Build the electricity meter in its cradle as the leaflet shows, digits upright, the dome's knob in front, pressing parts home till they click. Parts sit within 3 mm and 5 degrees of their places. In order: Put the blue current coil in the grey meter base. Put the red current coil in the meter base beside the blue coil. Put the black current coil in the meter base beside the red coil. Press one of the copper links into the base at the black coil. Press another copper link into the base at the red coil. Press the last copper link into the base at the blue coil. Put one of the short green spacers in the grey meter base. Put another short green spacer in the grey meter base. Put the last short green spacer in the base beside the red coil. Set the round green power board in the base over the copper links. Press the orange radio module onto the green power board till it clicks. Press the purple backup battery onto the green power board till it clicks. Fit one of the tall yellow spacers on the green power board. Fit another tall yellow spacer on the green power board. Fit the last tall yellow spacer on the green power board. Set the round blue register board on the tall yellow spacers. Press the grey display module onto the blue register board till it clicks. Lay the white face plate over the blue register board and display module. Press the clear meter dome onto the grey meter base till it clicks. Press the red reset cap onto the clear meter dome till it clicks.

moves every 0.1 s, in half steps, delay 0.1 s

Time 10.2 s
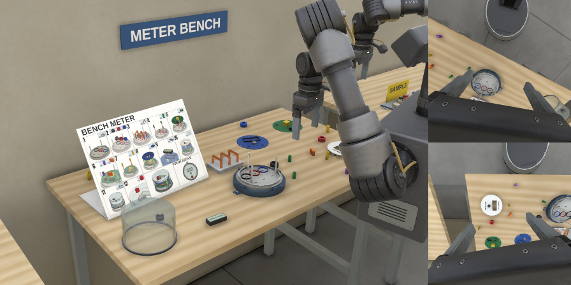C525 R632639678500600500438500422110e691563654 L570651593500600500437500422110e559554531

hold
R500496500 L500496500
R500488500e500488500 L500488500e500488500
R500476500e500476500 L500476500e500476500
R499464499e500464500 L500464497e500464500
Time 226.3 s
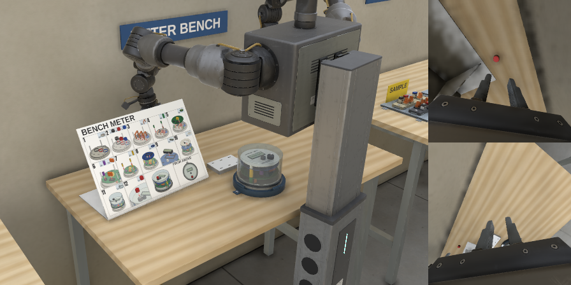C525 R555643734500600499599500485026e613557744 L444699676517598499503501600036e444598624

L491568488
L495544494500504500500
L498520496
hold
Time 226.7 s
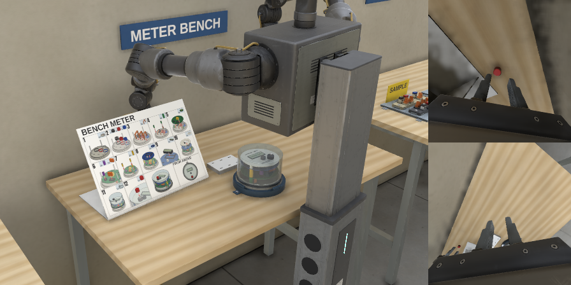C525 R555643734500600499599500485026e613557744 L443710675518598498506501600036e446607625

hold
hold
L498504496
L498510493
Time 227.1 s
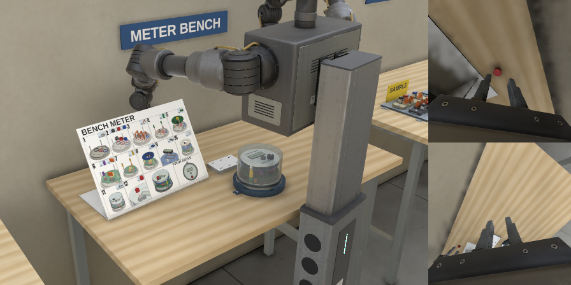C525 R555643734500600499599500485026e613557744 L443710674517598498506501600036e446607625

L499518492502498501500
L499524492
L499528494
L501528498
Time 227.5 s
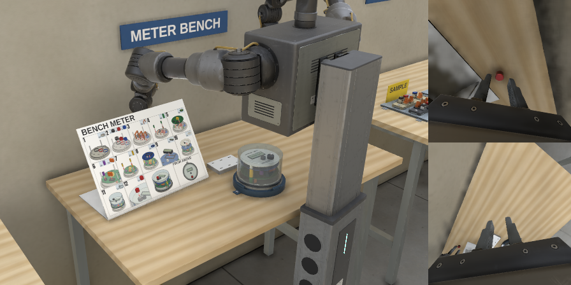C525 R555643734500600499599500485026e613557744 L442715673517599499505500600036e445610624

L502522501
L500514500
L500506500
hold
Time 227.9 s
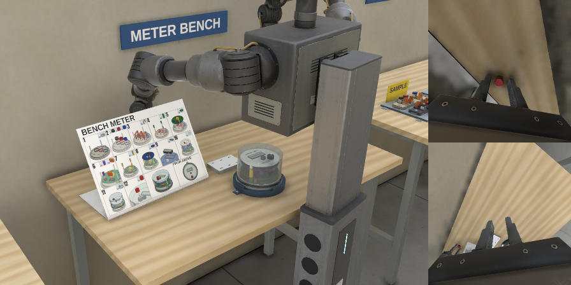C525 R555643734500600499599500485026e613557744 L443718673517599499505500600036e447613624

hold
L498500499501500498464
hold
L500500500500500500500
hold
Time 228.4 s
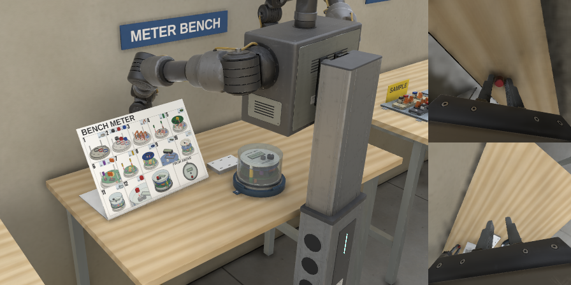C525 R555643734500600499599500485026e613557744 L443718673518598500505499600019e446613624

hold
hold
L500490500
L500478500
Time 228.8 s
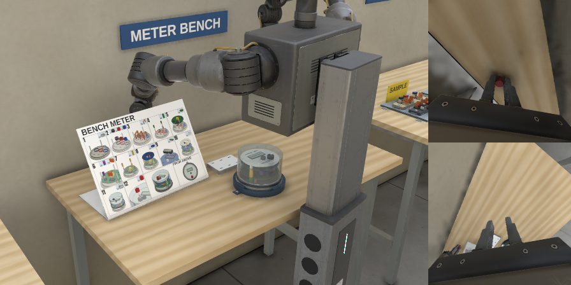C525 R555643734500600499599500485026e613557744 L443717673517598499505500600019e446612624

L501456498500502500500
L503434500500504500500
L506414499501506498500
L507402498501506498500
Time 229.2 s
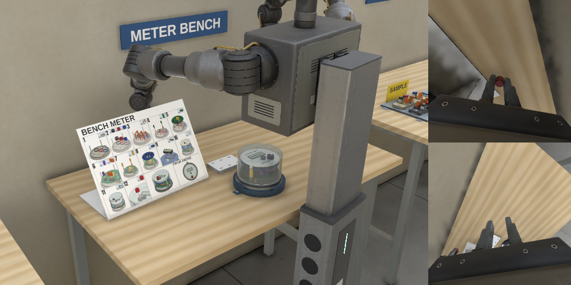C525 R555643734500600499599500485026e613557744 L443705673517599500508499600019e442602621

L508394499500508500500
L508392499500508500500
L510390500501510498500
L510392500501510498500
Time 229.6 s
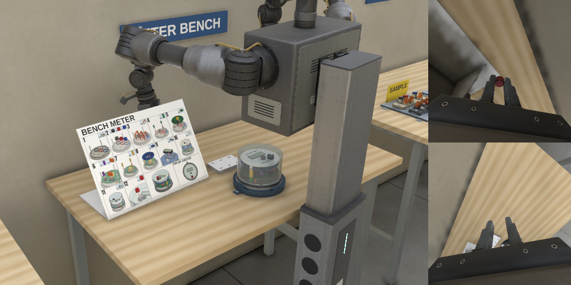C525 R555643734500600499599500485026e613557744 L445682673517599500514498599019e439586617

L510392500500508500500
L511392498500508500500
L516394495501506498500
L526402492501504498500
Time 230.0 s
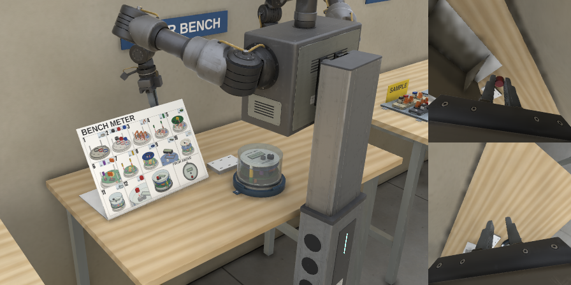C525 R555643734500600499599500485026e613557744 L448659673517599500519497598019e439571613

L544414488498498499500
L563430483497494500500e508452483
L581454476497488500500e503466482
L593474470497484498500e498484486
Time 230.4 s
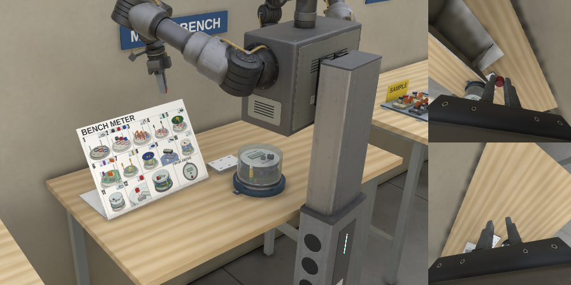C525 R555643734500600499599500485026e613557744 L460644669517599500515498599019e441561609

L598496467497484498500e495502494
L598512464498488499500e496512502
L596528460498492499500e497518508
L594536459
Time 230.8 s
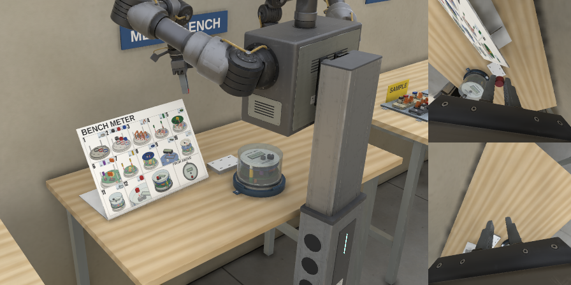C525 R555643734500600499599500485026e613557744 L480646662517599500506499600019e440562609

L593540457
L593540457
L590544458
L589548459
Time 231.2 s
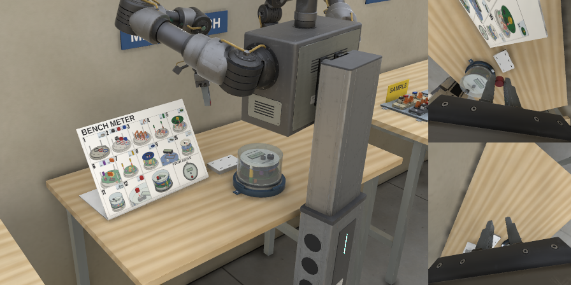C525 R555643734500600499599500485026e613557744 L500655653517599500505499600019e442569616

L586554463
L582558464e543544563
L578558466e546546562
L570552470e551544559
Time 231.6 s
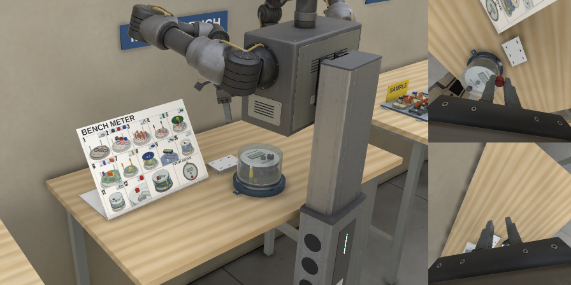C525 R555643734500600499599500485026e613557744 L517667645517599500505499600019e451578629

L555540477
L536526482
L516512492
hold
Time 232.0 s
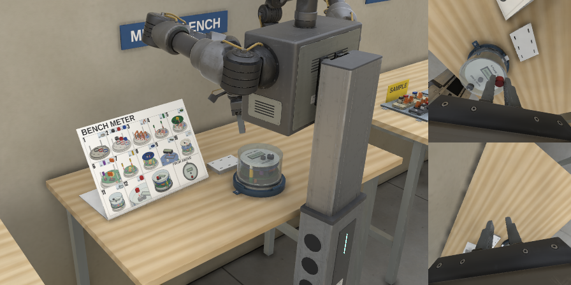C525 R555643734500600499599500485026e613557744 L526673641517598500506499600019e457584636

hold
hold
B499500500
B491500500
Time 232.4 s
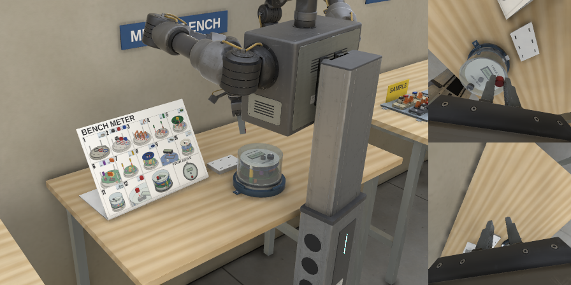C525 R555643734500600499599500485026e613557744 L526673642517598500506499600019e457584636

L501500498 B476500500
B461500500
B451500500
B447500500
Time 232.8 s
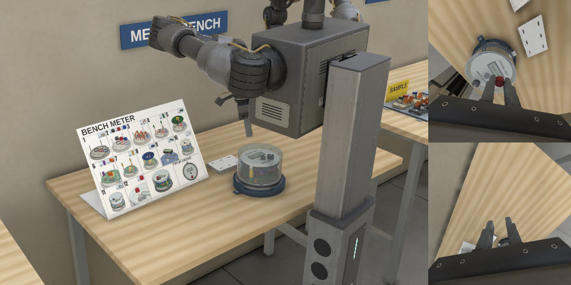C525 R565643725500600499599500485026e623557734 L536673632518598499506500600019e468584626

B452500500
B462500500
B477500500
hold
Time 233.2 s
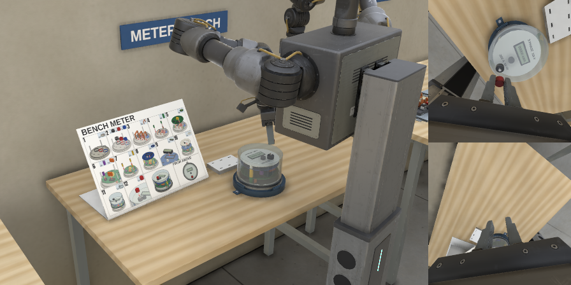C525 R578642711499600500599501485026e636557722 L550673619517599500506499600019e480584615

hold
hold
hold
hold
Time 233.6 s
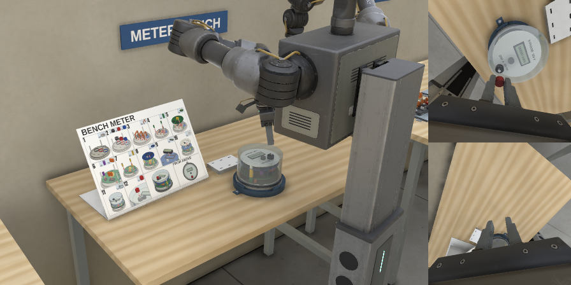C525 R577643713500600499599500485026e635557723 L548673621518598499506500600019e480584615

L504506495
L502514497
L501522498
L501524498
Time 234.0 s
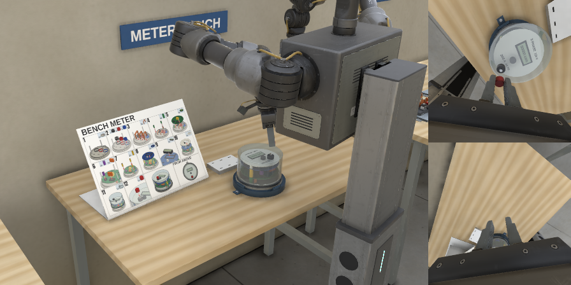C525 R577643712500600499599500485026e636557723 L549675620517598500506499600019e480587616

L501520498
L502514497
hold
hold
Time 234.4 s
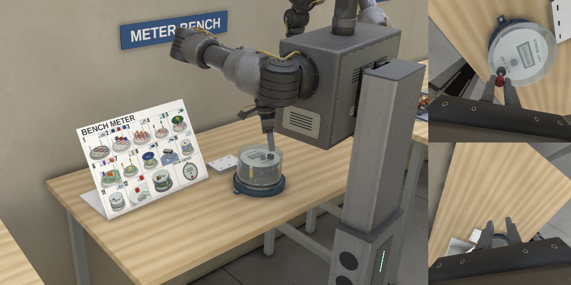C525 R577643712500600499599500485026e636557723 L549679619517598500506499600019e480590616

L497500500
hold
hold
hold
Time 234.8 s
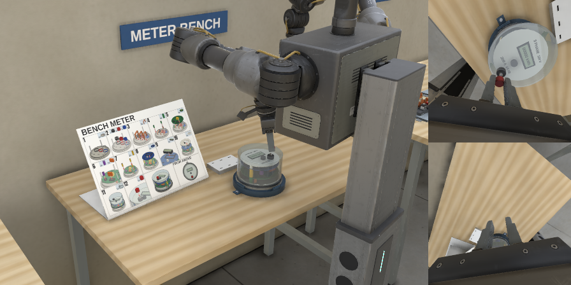C525 R577643712500600499599500485026e636557723 L549679619517598500506499600019e480590616

L500502500501500496500
L496504502500500490500
L493504502499500484500
L492506504499500482500
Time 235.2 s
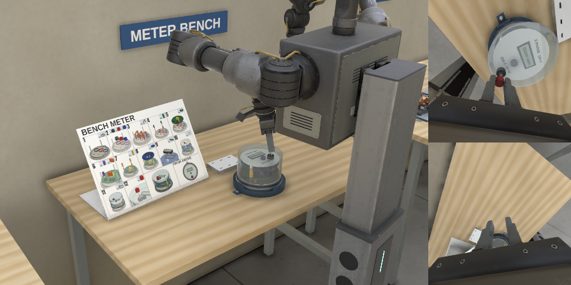C525 R578643712500600499599500485026e636557723 L549679620523597499506499600019e475593612

L494512501499500484500
L497514500500500490500
L500516500
L502518501
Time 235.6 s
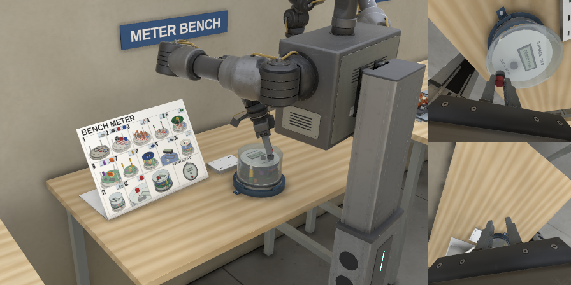C525 R577643712500600499599500485026e636557723 L548682620531595499506499600019e470599606

L500518500
L498522499
L497518500
L496520499499500502500
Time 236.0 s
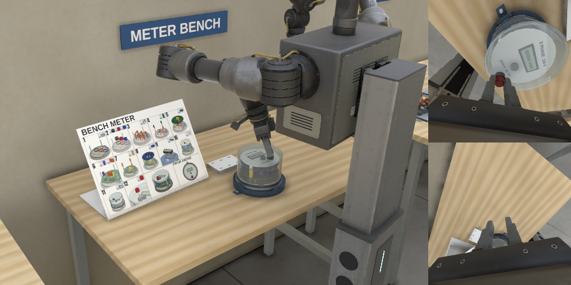C525 R578643712499600499599500485026e636557723 L548684620532595499506499600019e469601606

hold
L494518501
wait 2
L494510501
L494504501500500503510
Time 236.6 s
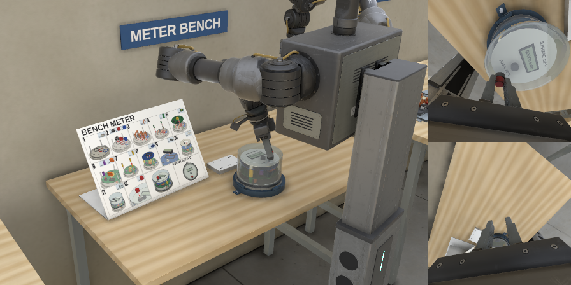C525 R578643712499600499599500485026e636557723 L548684620532595499506499600019e469601605

L494502501
hold
hold
L501498498500500500505
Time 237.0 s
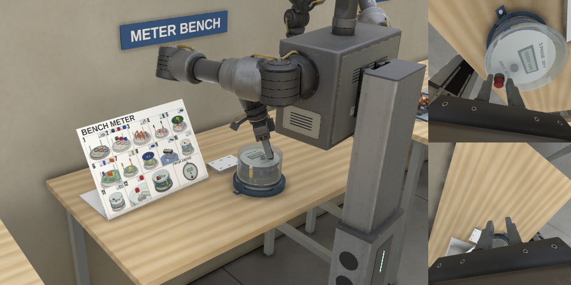C525 R577643712500600499599500485026e636557723 L547685620532595499506499600029e469601606

L501488498
L500478500
L500464500
L500456500
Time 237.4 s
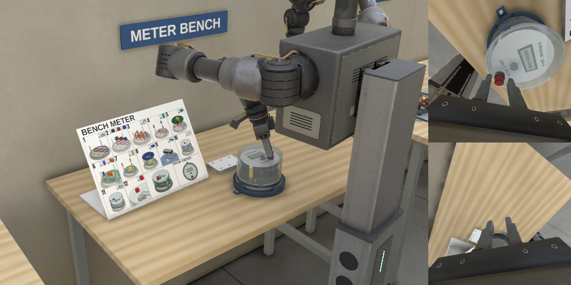C525 R577643712500600499599500485026e636557723 L548681620532595499506499600034e469597606

L500460500
L501470498
L501484498
L500496500
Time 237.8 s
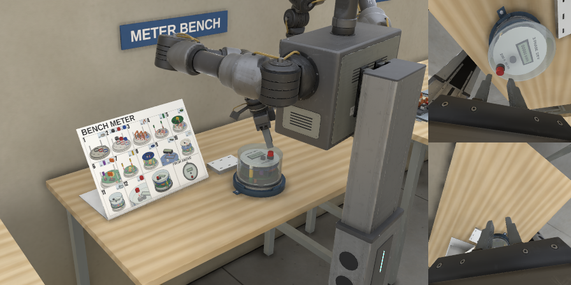C525 R577643712500600499599500485026e636557723 L548674620532595499506499600034e469591606

hold
hold
L486496495500500503500
L471490488499500504500e483476482
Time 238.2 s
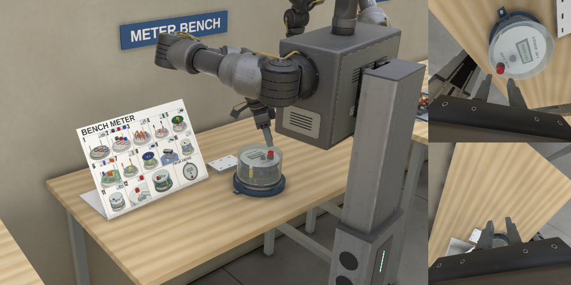C525 R577643712500600499599500485026e636557723 L547673620532595499506499600034e469591605

L446480479501500506500e470462460
L423474472500500507500
L410468467500500510500
L404466465500500510500
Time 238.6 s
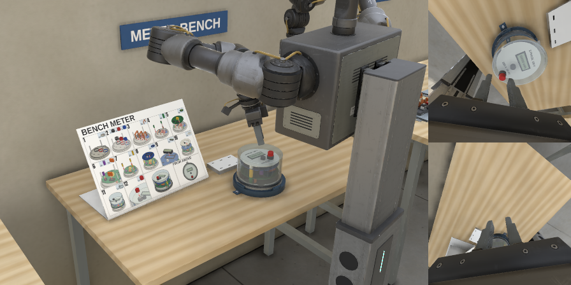C525 R577643712500600499599500485026e636557723 L535669615527596499506500600034e461582594

L402466463500500510500
L404466465500500510500
L404466465502500511500
L403466466502500511500
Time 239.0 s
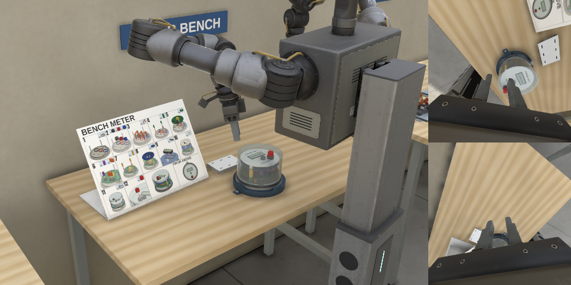C525 R577643712500600499599500485026e636557723 L514662608520598500506499600034e452574573

L401466465499500512500e481462405
L402466463499500512500e490460410
L404464465499500512500e498452410
L404464465500500510500e505454414
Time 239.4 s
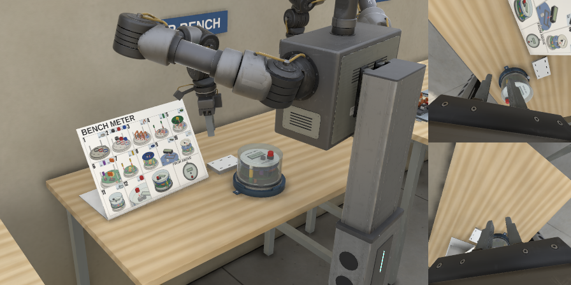C525 R577643712500600499599500485026e636557723 L493654600512599500506499600034e449566552

L403464466500500510500e510454420
L404466465500500513500e510466427
L407468467500500513500e510478437
L416470469500500510500e514476448
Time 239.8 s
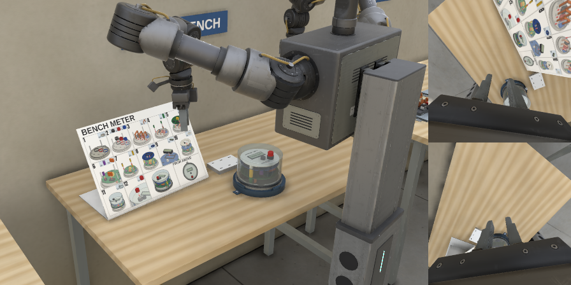C525 R577643712500600499599500485026e636557723 L473647593504600500506499600034e451559536

L437478477500500507500e512478464
L458484486e509488479
L482492494
L494498498
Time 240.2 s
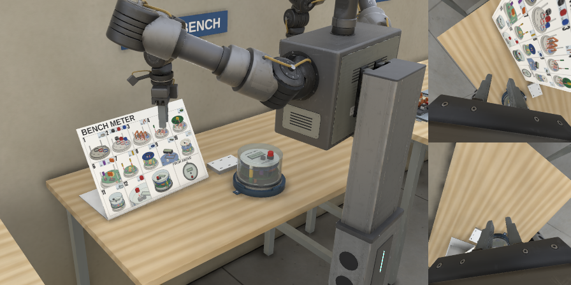C525 R577643712500600499599500485026e636557723 L461642588501600501506499600034e453556530

L500500500499500502500
hold
hold
hold
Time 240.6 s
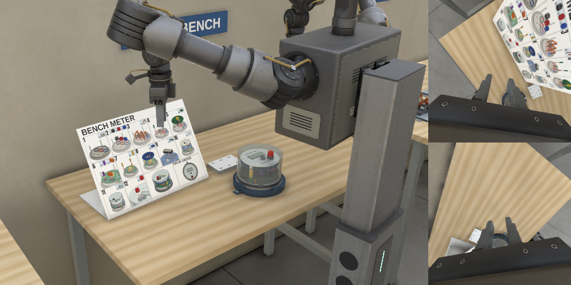C525 R577643712500600499599500485026e636557723 L461642588500600500506500600034e453556530

hold
hold
hold
hold
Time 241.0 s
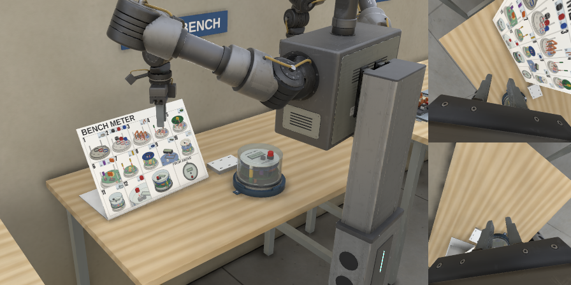C525 R577643712500600499599500485026e636557722 L461642588500600500506500600034e453556530

hold
hold
hold
hold
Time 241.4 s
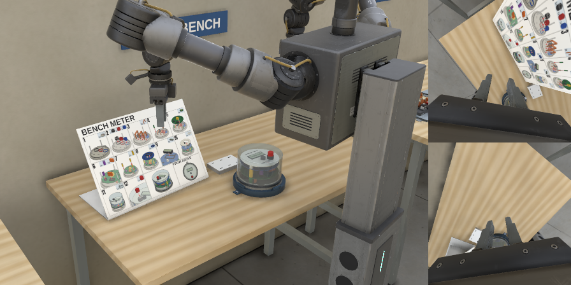C525 R577643712500600499599500485026e636557722 L461642588500600500506500600034e453556530

done
